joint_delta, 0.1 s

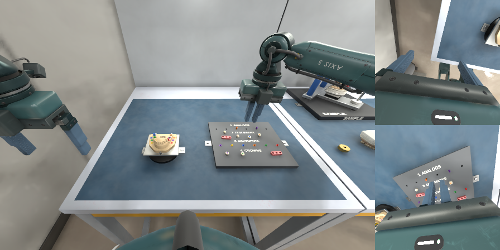R joints 101 43 -91 92 -81 97 -123, 492 -210 68, -1 1 -100, -13 -99 -1, 13. L joints -8 125 26 128 -53 81 -134, 311 277 124, 0 0 -100, 0 -100 0, 110. Torso joints 274. Base. Head 0 40. Camera 114 0 352, 77 0 -64, 0 -100 0

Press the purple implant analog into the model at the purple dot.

R488527495481482497453500 B500500500
